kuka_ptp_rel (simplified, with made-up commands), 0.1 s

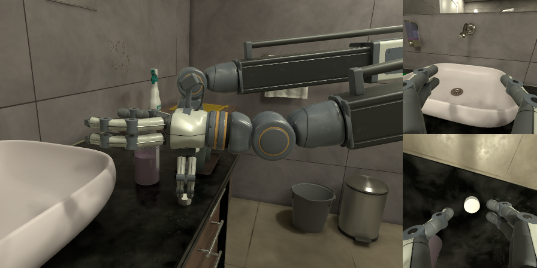R joints -8 82 269 0 -81 -84, 736 -80 45, 3 0 -100, -3 100 0, 55, tips 0 -36 146, 12 35 147, -12 35 147. L joints -4 75 145 1 17 89, 840 120 246, 100 -6 4, -6 -100 -1, 104, tips 0 61 145, 12 -60 146, -12 -60 146. Torso joints 672. Camera 699 568 356, 0 -96 -27, -100 -1 3

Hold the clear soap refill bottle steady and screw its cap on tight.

R: GRIP(55.1)
L: GRIP(103.3)
